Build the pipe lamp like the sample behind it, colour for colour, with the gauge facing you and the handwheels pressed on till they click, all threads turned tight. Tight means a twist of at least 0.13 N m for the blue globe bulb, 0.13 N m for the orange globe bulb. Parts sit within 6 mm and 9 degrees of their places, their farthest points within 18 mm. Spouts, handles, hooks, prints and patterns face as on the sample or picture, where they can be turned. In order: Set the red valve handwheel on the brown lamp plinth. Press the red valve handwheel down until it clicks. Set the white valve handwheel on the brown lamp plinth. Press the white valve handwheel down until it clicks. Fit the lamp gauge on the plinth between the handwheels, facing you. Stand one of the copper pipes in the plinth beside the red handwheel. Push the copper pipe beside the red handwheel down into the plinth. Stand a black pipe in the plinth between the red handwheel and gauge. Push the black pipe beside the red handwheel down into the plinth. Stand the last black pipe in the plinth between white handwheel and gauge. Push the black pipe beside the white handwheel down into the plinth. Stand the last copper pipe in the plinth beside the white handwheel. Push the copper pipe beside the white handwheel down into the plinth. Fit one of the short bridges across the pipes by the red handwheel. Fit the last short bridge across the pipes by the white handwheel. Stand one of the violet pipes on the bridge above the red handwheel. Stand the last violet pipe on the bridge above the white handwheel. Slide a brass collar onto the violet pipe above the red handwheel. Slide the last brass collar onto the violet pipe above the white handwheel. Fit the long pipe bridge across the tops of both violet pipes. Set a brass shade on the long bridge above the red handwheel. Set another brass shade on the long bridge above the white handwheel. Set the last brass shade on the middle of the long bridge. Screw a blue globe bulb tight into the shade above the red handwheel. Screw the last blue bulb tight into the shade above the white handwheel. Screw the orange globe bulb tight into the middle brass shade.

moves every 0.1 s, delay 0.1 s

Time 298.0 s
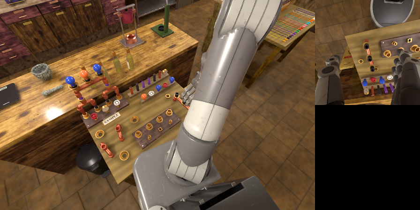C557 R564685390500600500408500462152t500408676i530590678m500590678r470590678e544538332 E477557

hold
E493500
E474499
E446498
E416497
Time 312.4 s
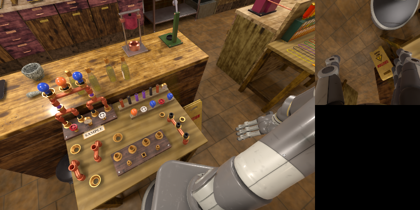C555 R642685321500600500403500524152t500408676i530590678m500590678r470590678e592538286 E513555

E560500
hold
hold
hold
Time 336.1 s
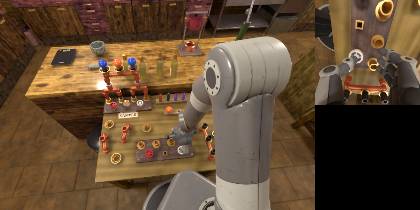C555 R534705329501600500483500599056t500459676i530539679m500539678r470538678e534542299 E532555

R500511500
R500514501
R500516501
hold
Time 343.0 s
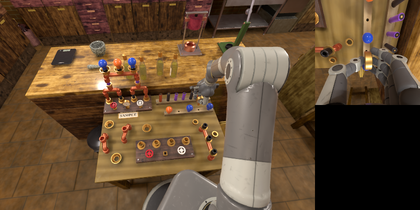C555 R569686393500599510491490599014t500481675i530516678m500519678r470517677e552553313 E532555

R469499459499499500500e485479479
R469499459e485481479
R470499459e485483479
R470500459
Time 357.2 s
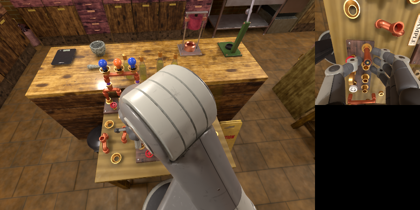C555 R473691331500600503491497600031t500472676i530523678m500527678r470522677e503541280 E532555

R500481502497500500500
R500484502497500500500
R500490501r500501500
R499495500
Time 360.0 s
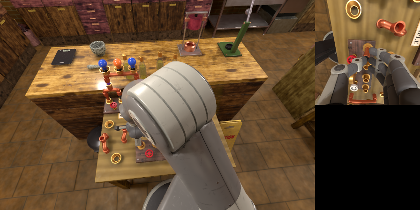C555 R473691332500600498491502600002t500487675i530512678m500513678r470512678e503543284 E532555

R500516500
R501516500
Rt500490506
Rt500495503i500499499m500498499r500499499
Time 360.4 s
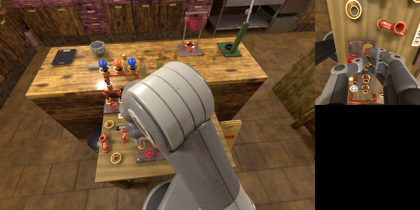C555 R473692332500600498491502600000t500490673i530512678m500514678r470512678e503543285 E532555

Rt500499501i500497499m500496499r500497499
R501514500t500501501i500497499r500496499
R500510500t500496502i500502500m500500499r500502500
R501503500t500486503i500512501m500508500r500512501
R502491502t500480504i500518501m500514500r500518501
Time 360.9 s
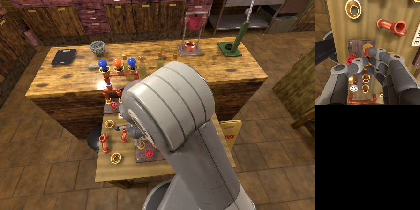C555 R474692332500600498491502600003t500488672i530513677m500515677r470513677e503543283 E532555

R504479506501500500500t500479504m500513501
R512478521502500501500t500488501
R520487537t500495500
R523496545501500500500e506506518
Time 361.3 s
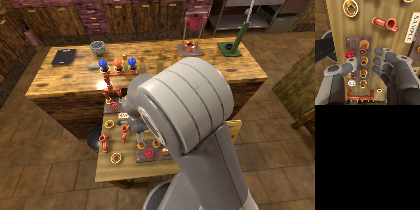C555 R479684341499600500491500600034t500470676i530528678m500527678r470527678e509540284 E532555

R523500545r500501500
R523501543501500500500
R525503544
R524503545502500500500
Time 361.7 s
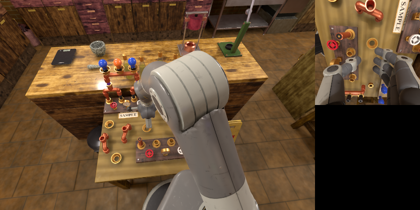C555 R488684359499600500491500600034t500470676i530528678m500528678r470528678e511544292 E532555

R523503544
R523503544502500500500
R524504545502500500500
R523503545
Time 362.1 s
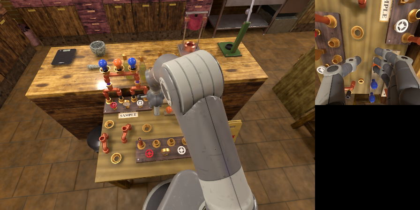C555 R499686378500600502491498600034t500470676i530528678m500528678r470528678e515551303 E532555

R523503544502500500500
R523503544
R524504544502500501500e509525523
R524506544e510528523
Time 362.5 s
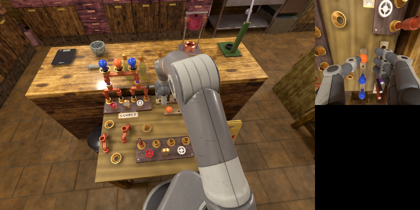C555 R509687399500600503490496599034t500470676i530528678m500528678r470528678e520561314 E532555

R522507542502500500500e512530523
R520509537
R516510529502501500500
R509510518
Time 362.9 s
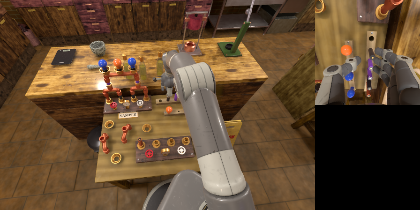C555 R520692417499600505491495599034t500470676i530528678m500528678r470528678e526577326 E532555

R504508509502500500500
R501505503
hold
hold
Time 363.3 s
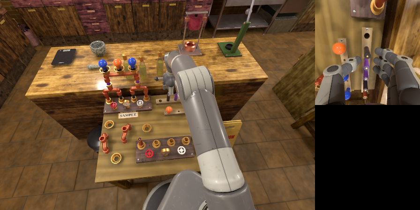C555 R521694420499600506491494599034t500470676i530528678m500528678r470528678e527580327 E532555

hold
R500505499
R500512499501500500500
R501518500
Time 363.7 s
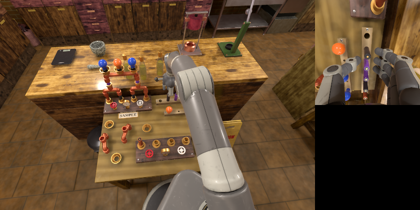C555 R521696420499600507491493599034t500470676i530528678m500528678r470528678e527580328 E532555

R500520500
R500518500
R500512500
R501506500
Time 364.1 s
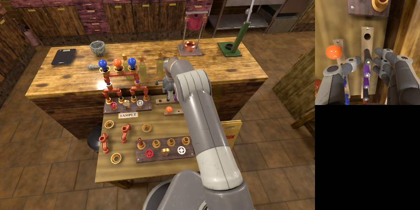C555 R521704420499600507491493599034t500470676i530528678m500528678r470528678e527585329 E532555

hold
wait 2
R500499500t500508500i500492500m500491500r500492500
Rt500511500i500488500m500488500r500488500
Rt500511500i500489500m500493500r500489500
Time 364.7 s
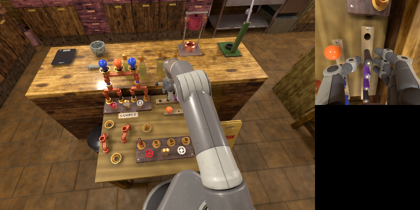C555 R521705420499600507491493599032t500471676i530527678m500526678r470527678e527585330 E532555

Rt500504501i500495500m500494500r500495500
Rt500504498i500499499m500495498r500498499
Rt500514494i500494497m500488495r500494497
Rt500524488i500489495m500483493r500489495
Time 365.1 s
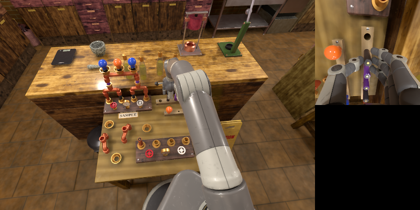C555 R521704420499600507491492599020t500478676i530517678m500521679r470517678e527585329 E532555

R500499500t500526487i500489495m500481492r500489495
R500494500i500492497m500478492
R500487499t500521490i500495499m500473491r500495499
R500476499m500471490
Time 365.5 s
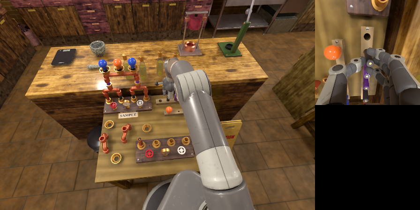C555 R521704420499600508491492599017t500485673i530506673m500525679r470506673e527585329 E532555

R500465498499500500500t500519491
R499456494t500517492
R498452488t500514495i500501501m500475492r500501501
R494455477t500511496i500502502m500476493r500502502
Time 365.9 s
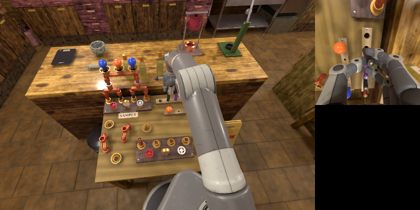C555 R521689419499600507491492599016t500486673i530503673m500526680r470503673e527576325 E532555

R491463466t500509497i500503502m500477493r500503502
R489476457t500507497i500504501m500479493r500504501
R488488452t500504499i500505502m500481494r500505502
R487498450t500502500i500505502m500483495r500505502
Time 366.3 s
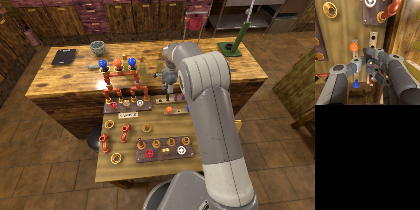C555 R516673402499600508491492599017t500484674i530507675m500525681r470507675e525553310 E532555

R486504449t500502500i500504502m500484495r500504502e491475471
R487507449t500503499i500503501m500486495r500503501e491479472
R487507450t500503499i500503501r500503501
R487507449t500502499m500489497
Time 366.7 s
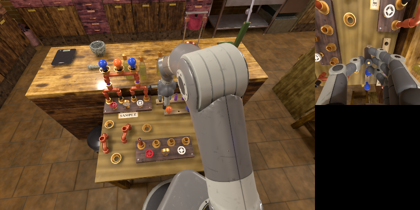C555 R511674383499600508491492599018t500480676i530511677m500522680r470511677e522545300 E532555

R487507449t500503498m500489496
R487507450t500506498m500488496
R487508450t500509497i500499500m500488496r500499500
R488510450t500512496i500497499m500486495r500497499
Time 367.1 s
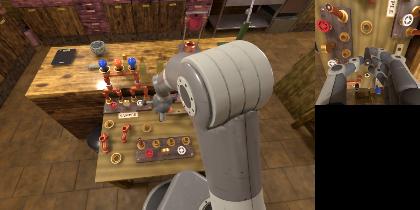C555 R505678360499600508491492599019t500478676i530513677m500520679r470513677e521537288 E532555

R488511452t500513496
R489512458m500485495
R492513466t500510496m500486495
R495512478t500508497m500486495
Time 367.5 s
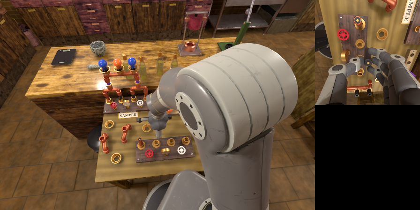C555 R499683337499600508491492599018t500480676i530510676m500521680r470510676e518533279 E532555

R498509489t500506497i500501500m500487495r500501500
R499505496t500505498m500487496r500502500
Ri500502500m500488496
Rt500508497i500501500m500486495r500501500
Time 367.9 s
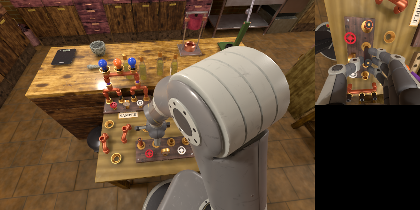C555 R498687333499600507491493599018t500479676i530511676m500521680r470511676e517534279 E532555

Rt500511496i500498499m500484494r500498499
R500500501t500514495i500497499m500483494r500496499
R500504501499499500500i500497499
R499508501498499500500
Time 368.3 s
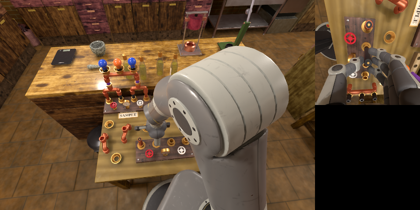C555 R498687333499600507491493599018t500480676i530510676m500521680r470510676e517534279 E532555

R499510501t500511496m500484494
R500509500t500510497i500501501m500485495r500501501
R500507500500500500500t500508497r500502501
R500506500t500507498i500502501m500486495r500502501
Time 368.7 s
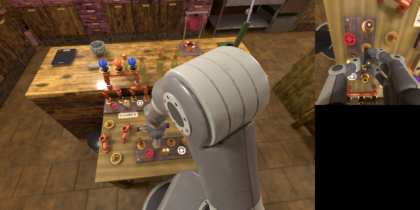C555 R498691333499600505490495599018t500480676i530509676m500522680r470508676e516536283 E532555

R500504500t500506498r500502500
Rt500505499i500502501m500487496r500502501
R501502499t500504499
Rt500505498i500501500
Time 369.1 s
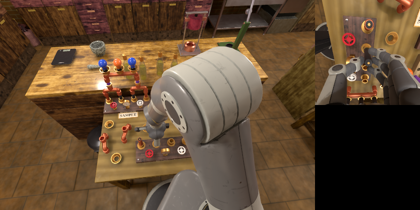C555 R497692333499600505490495599018t500480676i530511677m500521680r470511676e515537284 E532555

Rt500504499m500490497
R500502500t500502500m500497499
R500501501t500499500m500501500
R500500501t500498500i500502500m500502500r500502500
Rt500497500i500504501m500503500r500504500
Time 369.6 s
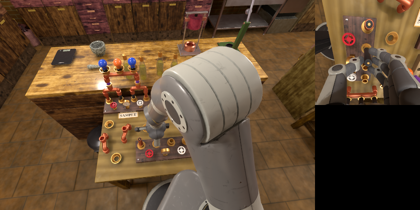C555 R498692333499600505490495599021t500478677i530511677m500523680r470511677e515537284 E532555

R500499501t500496500i500505501m500504500r500505500
Rt500493499i500511501m500505499r500511500
R500496501499500500500t500496500m500502499r500510501
R500491501498500500500t500498500i500508501m500500499
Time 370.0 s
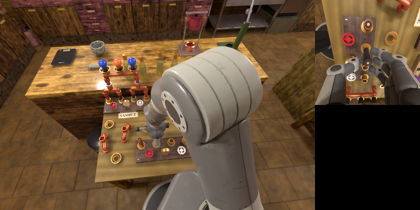C555 R498692334499600505490495599030t500473676i530519678m500527679r470519677e516537284 E532555

R500485501497500500500i500504500m500499499
R500482502496500499500i500502500m500499499r500502500
R500485502496500499500
R500490501497500500500
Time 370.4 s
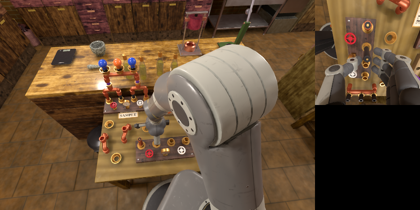C555 R497686334500600501490499600030t500472676i530525678m500526678r470524678e517535282 E532555

R500495501
hold
hold
R500501499t500505499i500496500m500496500r500496500
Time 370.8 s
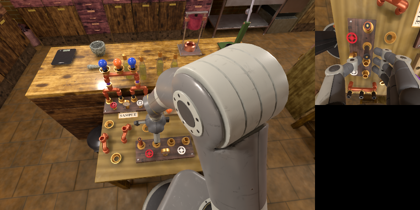C555 R497683335500600498490502599030t500472676i530525678m500526678r470525678e519534282 E532555

R500502499t500513499i500488500m500488500r500488500e495501499
R500502499
R500502500t500504499i500499500m500499500r500499500
Rt500512496i500494498m500494498r500494498
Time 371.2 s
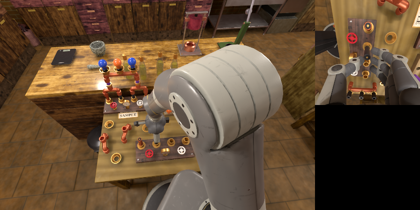C555 R497684334500600498490502599010t500482676i530515678m500516678r470515678e518535282 E532555

R500501499500501500500t500502499i500498499m500498499r500498499
R500502499t500512496i500492498m500492498r500492498
R500503499t500518491i500489496m500489496r500489496
R500504500t500497502i500500501m500500501r500500501
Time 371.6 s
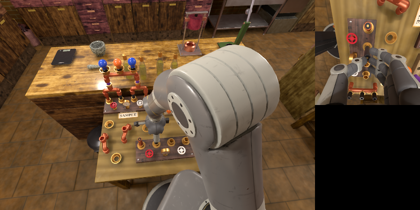C555 R497685334500600498491502600000t500490673i530511676m500512676r470511676e517535282 E532555

R501505500t500494503
R501507499t500494503m500501501
R501510498t500495502m500502502
R500512499t500497502
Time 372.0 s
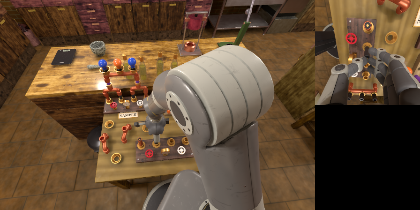C555 R497687334500600499491501600000t500487674i530512678m500510676r470512678e516536284 E532555

R500513498t500498501m500505503
R501513498t500503499i500498500m500504502r500498500
R502512499t500505498i500497499m500503502r500497499
R501512499t500506498
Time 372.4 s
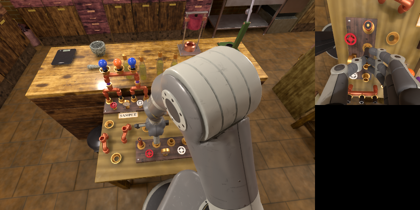C555 R497691334500600499491501600000t500486675i530511678m500509675r470512678e515538286 E532555

R500513499t500506498i500498499m500501501r500498499
R500513498t500504499m500502502
R500515498
R500516499t500505498i500499500m500500502r500499500
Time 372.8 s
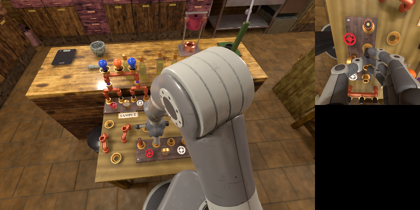C555 R497692335500600499491501600000t500488674i530509677m500510674r470509677e514539288 E532555

Rt500506498i500498500r500498500
Rt500507497i500498499m500499502r500498499
Rt500509497i500498499m500499502r500498499
R500514499t500508497
R500510500t500502499i500504501m500504503r500504501
R501503500t500490502i500514502m500512504r500514502
